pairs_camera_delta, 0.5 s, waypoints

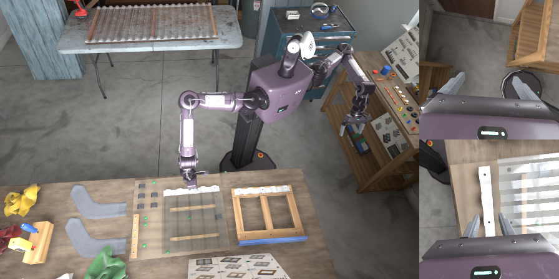R -78 263 1419, 18 55 82, 10 81 -57, 43. L 860 -42 1520, 4 84 55, -99 11 -10, 110. Base. Camera 1404, 2 -58 -82

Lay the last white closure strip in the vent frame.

R: position x=-26 y=+20 z=+30 rotation rx=+0.0 ry=+0.4 rz=-0.2 | L: position x=+0 y=+0 z=+0 rotation rx=+0.0 ry=+0.0 rz=+0.0 | base forward=+0 left=+0 turn_left=+0.0
